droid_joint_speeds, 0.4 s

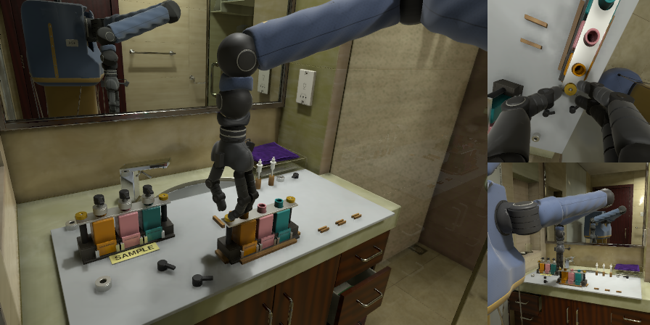R joints 109 39 -119 113 -69 7 -28, 705 -217 956, 0 0 -100, -99 -15 0, 24, tips 0 -24 176, 15 23 178, -15 23 178. Torso joints 733. Base. Camera 192 242 1348, 67 -65 -37, -68 -73 6

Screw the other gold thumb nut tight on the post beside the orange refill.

[-0.04, -0.01, -0.01, 0.00, 0.02, -0.06, 0.00, 0.84, 0.000, 0.000, 0.000, 0.000, 0.000, 0.000, 0.000, 0.000, 0.000, 0.000, 0.000, 0.000, 0.000]
